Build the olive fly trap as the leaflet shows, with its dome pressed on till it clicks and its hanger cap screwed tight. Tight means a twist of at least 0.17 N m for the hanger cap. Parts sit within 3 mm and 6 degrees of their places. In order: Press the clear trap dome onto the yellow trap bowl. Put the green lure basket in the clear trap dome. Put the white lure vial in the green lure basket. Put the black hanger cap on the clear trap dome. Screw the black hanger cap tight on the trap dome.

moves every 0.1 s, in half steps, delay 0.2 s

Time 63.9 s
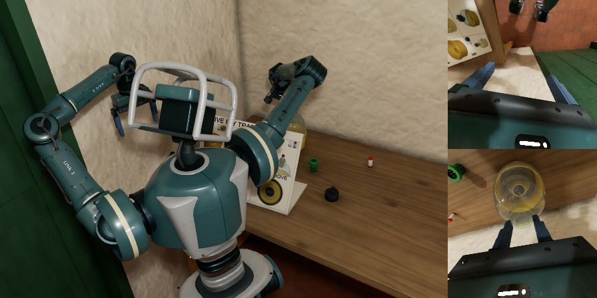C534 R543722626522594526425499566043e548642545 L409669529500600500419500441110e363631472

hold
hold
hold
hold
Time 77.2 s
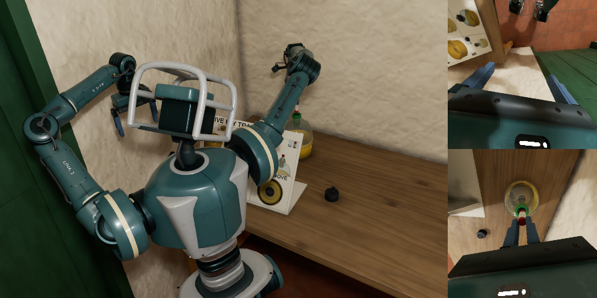C534 R546709622500600500523500597016e542640548 L409669529500600500419500441110e363631472

R502534499
R500538500
R500538500
R500534500
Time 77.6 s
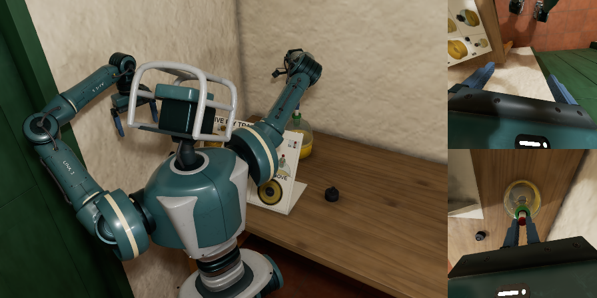C534 R546715622500600500523500597016e544642549 L409669529500600500419500441110e363631472

R500526500500500500517
R499514498
hold
R500500500
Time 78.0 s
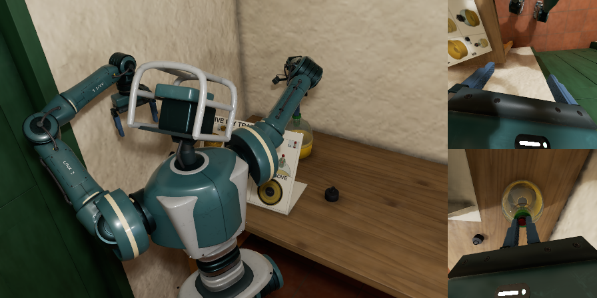C534 R546722622500600500523500597024e544644550 L409669529500600500419500441110e363631472

hold
hold
hold
R509476491
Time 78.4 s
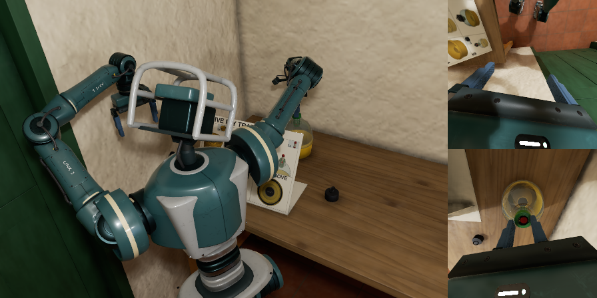C534 R546722622500600500523500597033e545644550 L409669529500600500419500441110e363631472

R522456478500498500500
R544456454500490500500
R564470431500482500540e534470434
R573482422500476500500
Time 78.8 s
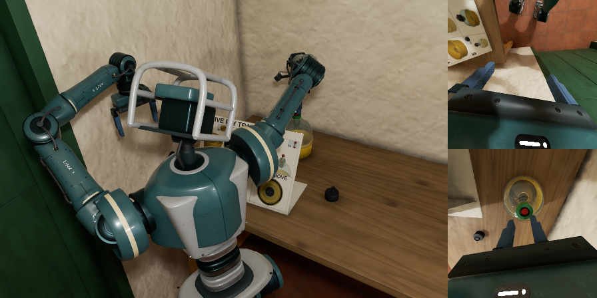C534 R549716618500600500521500598033e546642547 L409669529500600500419500441110e363631472

R574490419497474499500
R574496419497472499500
R576500418497470499500
R572504415497470499500
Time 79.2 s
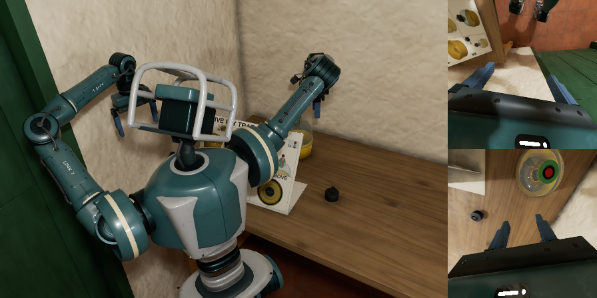C534 R565713602500600501503499600059e554637532 L409669529500600500419500441110e363631472

R566510412497470499500
R556518410498472501500e515494430
R545528406498472501500
R527540406499472498500
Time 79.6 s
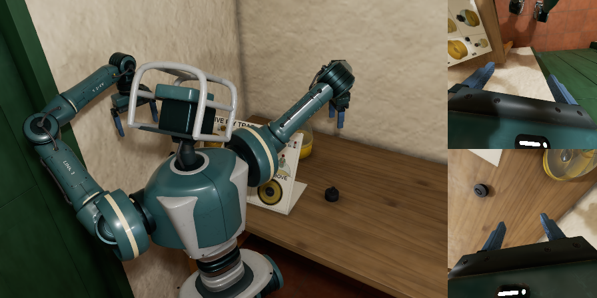C534 R581715581500600500479500598073e560635513 L409669529500600500419500441110e363631472

R508552409499470498500
R484562419498470501500
R466570427498472501500
R453574436500472500500
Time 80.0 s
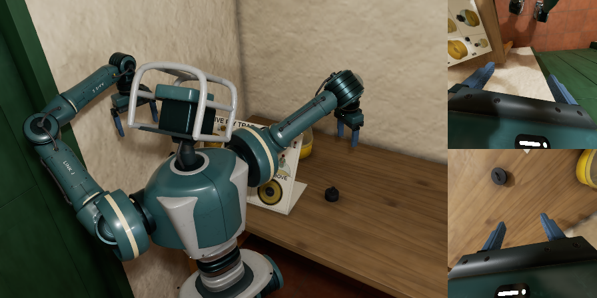C534 R584724564500600500460500592073e562635501 L409669529500600500419500441110e363631472

R449574443500472500500
R448576445498472501500
R453578450498474501500
R464572462500482500500
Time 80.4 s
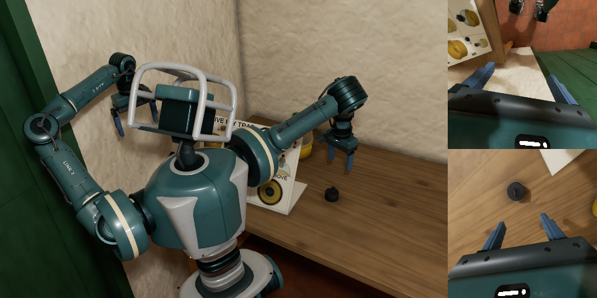C534 R573743549500600500439500580073e563637494 L409669529500600500419500441110e363631472

R477562476500490500500
R488536488
R496512497
R500500500500500500500
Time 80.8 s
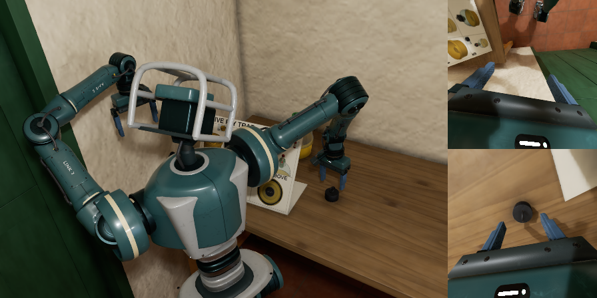C534 R567755543500600500432500573073e564639498 L409669529500600500419500441110e363631472

hold
R502502499
R503516501
R502534504
R502544504
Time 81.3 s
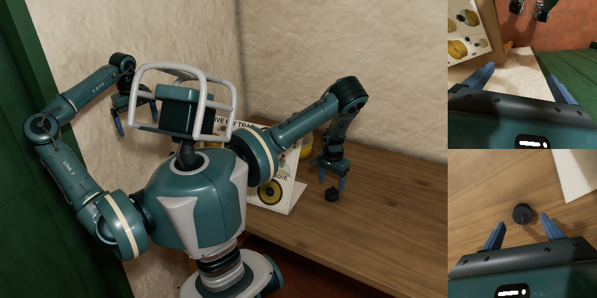C534 R567756543500600500432500573073e565639499 L409669529500600500419500441110e363631472

R503548501
R503540501
R501528502
R501516502
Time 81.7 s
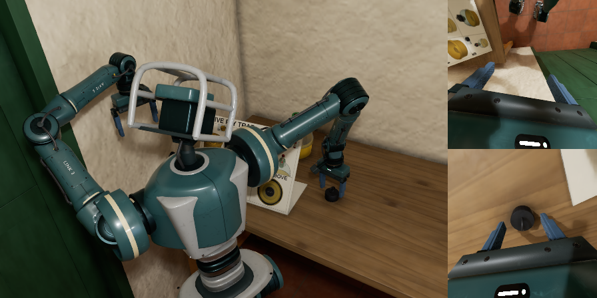C534 R568766544500600500432500573073e568645507 L409669529500600500419500441110e363631472

hold
hold
R500498500500500500466
hold
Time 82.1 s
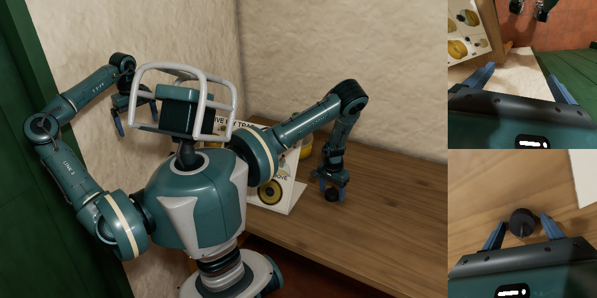C534 R568769544500600500432500574073e568647509 L409669529500600500419500441110e363631472

R500500500
hold
hold
hold
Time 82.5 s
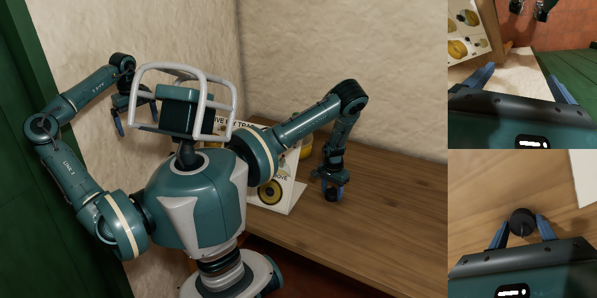C534 R568768544500600500432500574050e568646509 L409669529500600500419500441110e363631472

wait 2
R502472504
R504442509500498500500
R508420521500494500500
R511410532500488500500
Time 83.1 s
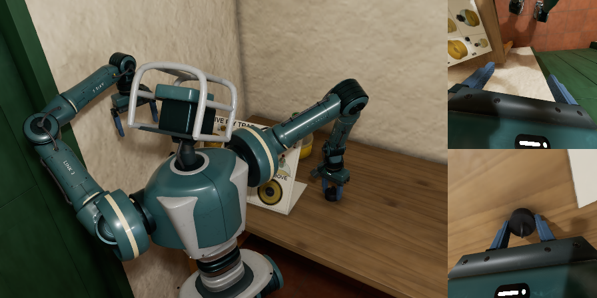C534 R568766544500600500432500573050e568645507 L409669529500600500419500441110e363631472

R516404541500482500500
R518406545500480500500
R518406549500478500500
R515410553500478500500
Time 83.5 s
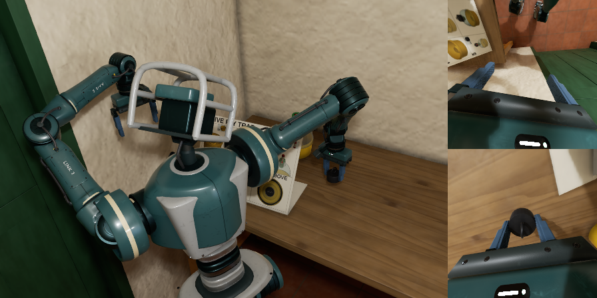C534 R570747550500600500426500568050e564639497 L409669529500600500419500441110e363631472

R509416563500478500500
R500424572498478501500e512516523
R489436581498478501500e519528539
R479446588500478500500e514524556
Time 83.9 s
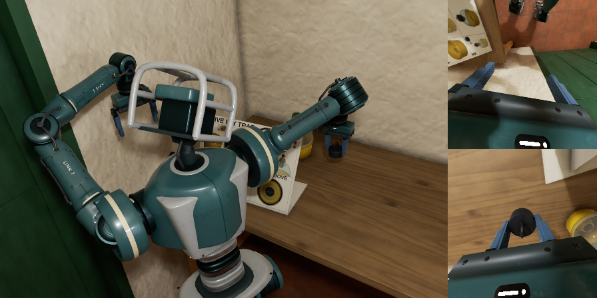C534 R573725563500600500415500553050e564639497 L409669529500600500419500441110e363631472

R468460594501478497500
R460474596501478497500
R454486596500478500500
R451494595501478502500
